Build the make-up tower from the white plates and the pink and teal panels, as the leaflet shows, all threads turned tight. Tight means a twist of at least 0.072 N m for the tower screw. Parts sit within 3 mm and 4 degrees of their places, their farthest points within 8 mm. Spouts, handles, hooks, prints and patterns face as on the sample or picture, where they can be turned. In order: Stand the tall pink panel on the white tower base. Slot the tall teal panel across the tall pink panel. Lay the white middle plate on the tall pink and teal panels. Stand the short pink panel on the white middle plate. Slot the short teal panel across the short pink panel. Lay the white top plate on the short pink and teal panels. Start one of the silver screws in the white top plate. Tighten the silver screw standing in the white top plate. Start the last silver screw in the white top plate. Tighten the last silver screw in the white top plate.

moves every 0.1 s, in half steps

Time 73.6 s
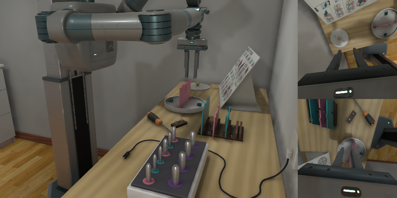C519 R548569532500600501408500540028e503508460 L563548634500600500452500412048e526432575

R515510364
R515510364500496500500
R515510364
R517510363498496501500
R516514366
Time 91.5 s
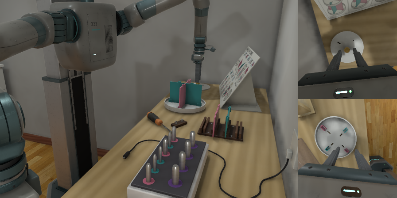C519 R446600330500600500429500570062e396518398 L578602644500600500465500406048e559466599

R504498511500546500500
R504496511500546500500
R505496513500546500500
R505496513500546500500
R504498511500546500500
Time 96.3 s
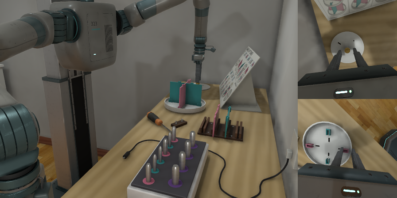C519 R449603334500600501483499599033e395519398 L579603644501600500465501406048e559466600

R506390521497494499500
R513388534500488500500
R521396550500482500500
R528406564500476500500
R536420585498470501500
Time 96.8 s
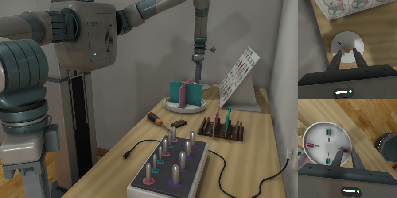C519 R453582343500600500472500596033e388512398 L579603645501600500465500406048e559466600

R543434602500464500500
R550452616500460500500
R552470621502458499500
R554482625502456499500
R556490626502456499500e510494498 Le500504494
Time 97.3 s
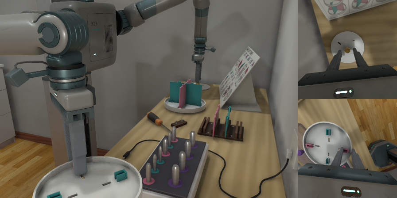C519 R463574367500600500444500583033e384510399 L579603645501600500465500406048e559466600

R557494628500456500500e518496496
R557494628500456500500e528494496
R555494629502456499500e534496494
R554494627502456499500
R556496626501454497500
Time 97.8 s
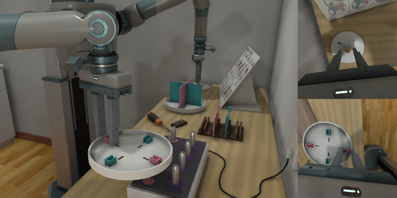C519 R474573394499600500420500560033e389509398 L579603645501600500465500406048e559466599

R556496626501454497500
R557496628501456497500
R554494627502456499500e577496494
R554494627500456500500e588492497
R554494625500456500500e594494499
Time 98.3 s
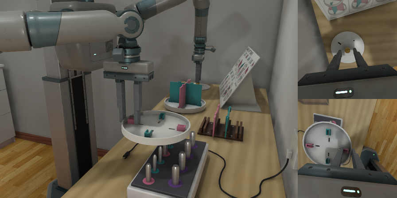C519 R486572421500600500405500530033e403508397 L579603645501600500465500406048e559466599

R554494625499456498500e599498503
R554494625501456497500e603494508 L498498501
R554494625501456497500
R554494625502456499500
R554492625502456499500
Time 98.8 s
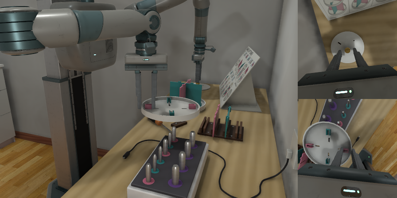C519 R498572448500600500400500497033e426507399 L579603645501600500465500406048e559466599

R554494625501456497500
R554494625501456497500e622494540
R553494623501456497500
R553494623501456497500
R553494623501456497500
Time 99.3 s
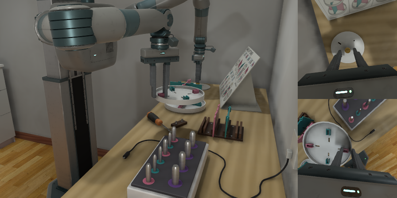C519 R510571475500600500407500464033e453506409 L579603645501600500465500406048e559466599

R553494623501456497500
R553494623500456500500
R553494623501456497500e612496586
R553494623501456497500e605492591
R553494623501456497500
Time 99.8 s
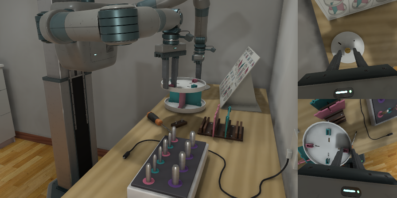C519 R521571502500600500424499436033e478505426 L579603645501600500465500406048e559466599

R550494622501456497500
R550494622501456497500
R552494621503456497500
R551498620501458497500
R549506612501460497500
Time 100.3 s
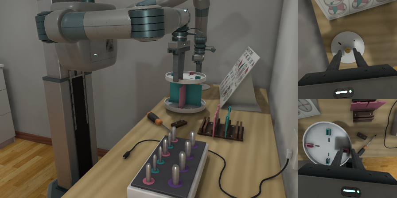C519 R532570526499600500446499416033e497505449 L579603645501600500465500406048e559466599

R533520582501472497500
R518530547503484497500
R506526515
R499514503502498499500 L497496497500500500500
R497502499
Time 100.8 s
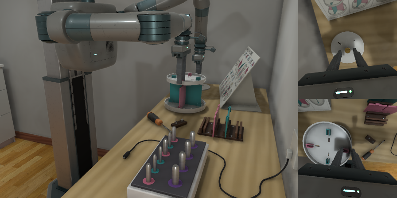C519 R536575537500600500458500409033e502508460 L579603645500600500465500406048e559466599

R498496501502500499500
hold
hold
R497498499
R497502499
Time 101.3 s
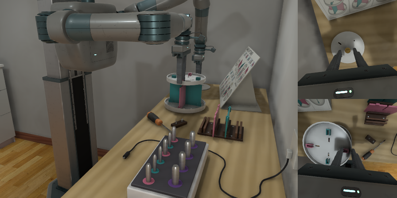C519 R536575538500600500458500409033e502508460 L579603645500600500465500406048e559466599

R497506499
R497508499
R497508499
R497506499
R497506499
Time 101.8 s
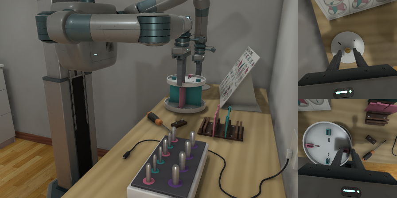C519 R537578537500600500458500409033e502510459 L579603645500600500465500406048e559466599

R496506501
R496508500
R496510500
hold
R498510501
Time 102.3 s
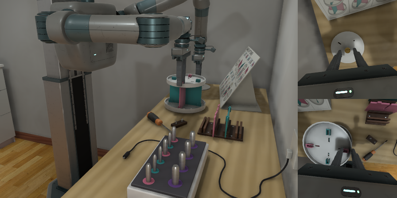C519 R536578537501600502458502409033e502511458 L579603645500600500465500406048e559466599

hold
hold
R498502501
R498498501496500501515
R496496501
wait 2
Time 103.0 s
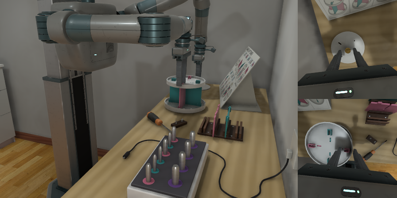C519 R537578538500600501458501409048e502510459 L579603645500600500465500406048e559466599

hold
hold
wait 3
R497498499
R496500495
hold
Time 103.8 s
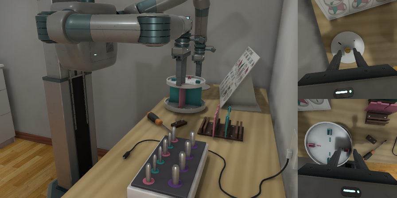C519 R536578537500600501458500409048e502510459 L579603645500600500465500406048e559466599

hold
hold
hold
R496480500
R497460497
R503432490499508498500
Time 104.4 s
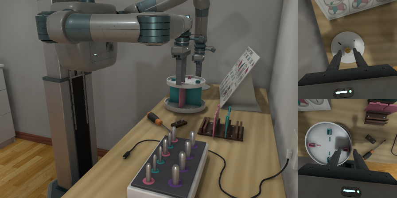C519 R536575537500600501458500409048e502509459 L579603645500600500465500406048e559466599

R509420479499516498480
R516438464500528500500
R523470453500538500500
R526502445500544500500
R531514441500548500500
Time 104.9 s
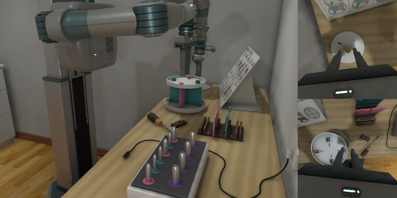C519 R540565531500600500443500418028e500502455 L579603645500600500465500406048e559466599

R529518442500548500500
R529518442500548500500
R528518443500546500500
R529518442500546500500
R529518442500548500500
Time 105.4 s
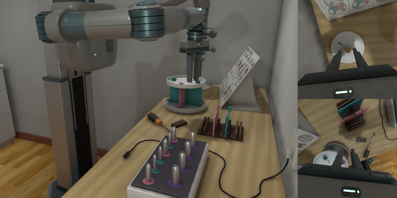C519 R548570517500600500416500446028e497505449 L579603645500600500465500406048e559466599

R529518442499548498500
R529518442499546498500
R529518442499546498500
R529518442500546500500
R530518444500548500500
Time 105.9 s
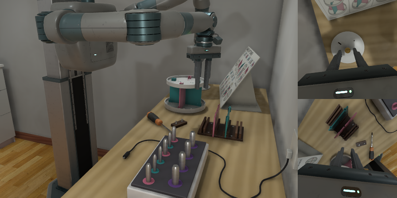C519 R555574505500600500402500479028e494507445 L579603645500600500465500406048e559466599

R529516442500548500500
R529516442499548498500
R529516442499546498500
R530518444499546498500
R530522444500546500500
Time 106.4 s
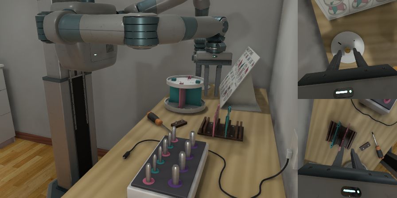C519 R562578493500600500401500515028e493510443 L579603645500600500465500406048e559466599

R527528447500544500500
R519536459500532500500
R510540475499518498500
R503530490499508498500
hold
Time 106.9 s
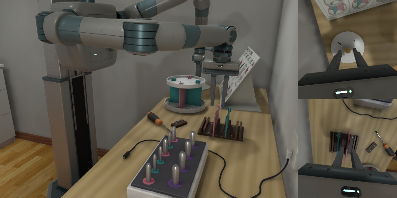C519 R567586485500600501407500536028e492514442 L579603645500600500465500406048e559466599

hold
hold
R497508499
R497518499
R497530497
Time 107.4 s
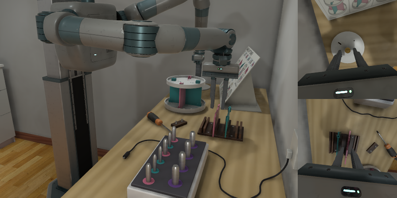C519 R567588485500600500407500537028e492515442 L579603645500600500465500406048e559466599

R497534499
R497536499
R497534499
R497526499
R497518499
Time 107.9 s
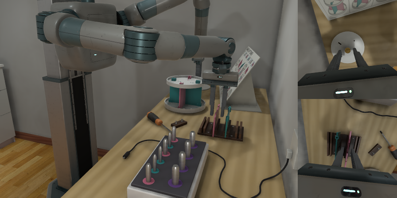C519 R567596485500600500407500537028e492520443 L579603645500600500465500406048e559466599

R498510501
hold
hold
R496500500
R496498500500500500472
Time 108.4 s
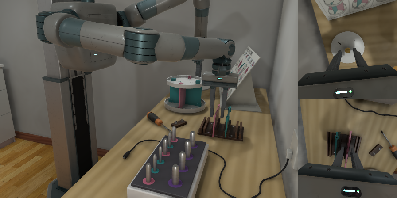C519 R567597485500600500407500537027e492521443 L579603645500600500465500406048e559466599

hold
hold
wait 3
R497482499
R497462499
R498430501e502456499
